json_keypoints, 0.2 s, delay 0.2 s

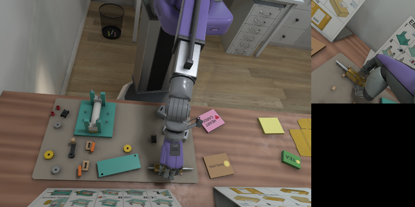R 687 -219 44, 0 0 -100, 98 -18 0, 42, tips 15 19 122, 21 76 123, 4 76 123, -12 77 120, -28 78 107. Base. Camera 885 -457 766, -52 28 -81, 23 96 18
{"arm": {"points": [686.9, -218.9, 164.3, 656.3, -213.8, 44.2, 717.7, -224.8, 44.3], "thumb": [15.1, 18.7, 121.7], "index": [20.8, 75.8, 123.0], "middle": [4.1, 76.3, 123.0], "ring": [-12.3, 76.6, 119.7], "little": [-27.6, 77.9, 107.2]}, "base": [0.0, 0.0, 0.000]}

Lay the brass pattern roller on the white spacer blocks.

{"arm": {"points": [686.8, -220.0, 146.5, 656.2, -215.0, 26.4, 717.5, -225.9, 26.5], "thumb": [15.4, 18.9, 122.5], "index": [20.7, 75.9, 123.0], "ring": [-12.4, 76.4, 119.7], "little": [-27.6, 78.1, 107.6]}, "base": [0.2, -0.1, 0.000]}
